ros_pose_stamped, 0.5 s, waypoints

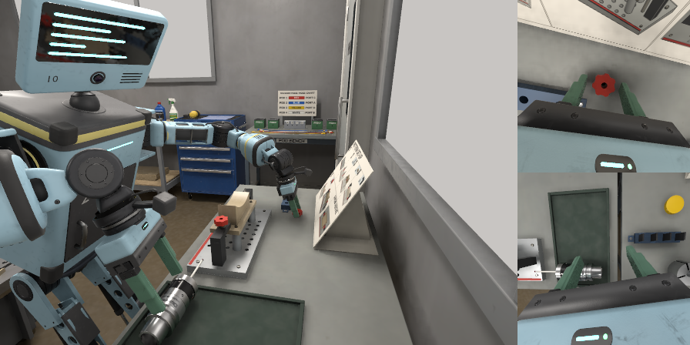R 479 -329 191, 38 6 -92, 18 -98 1, 78. L 637 332 21, 31 0 -95, 0 -100 0, 58. Base. Camera 714 -667 508, -21 93 -32, 98 21 -2
right_pose: {position: {x: 0.4791, y: -0.3287, z: 0.1912}, orientation: {x: -0.976, y: -0.091, z: -0.197, w: 0.014}}
right_gripper: {position: 0.0779}
left_pose: {position: {x: 0.6371, y: 0.3319, z: 0.0212}, orientation: {x: 0.988, y: -0.001, z: 0.158, w: 0.002}}
left_gripper: {position: 0.0584}
base: {forward: 0.0000, left: 0.0000, turn_left: 0.000}

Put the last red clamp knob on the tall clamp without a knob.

right_pose: {position: {x: 0.4791, y: -0.3287, z: 0.1913}, orientation: {x: -0.976, y: -0.091, z: -0.197, w: 0.014}}
left_pose: {position: {x: 0.6384, y: 0.3319, z: 0.0139}, orientation: {x: 0.987, y: -0.001, z: 0.160, w: 0.002}}
left_gripper: {position: 0.0183}
base: {forward: 0.0001, left: 0.0000, turn_left: 0.000}
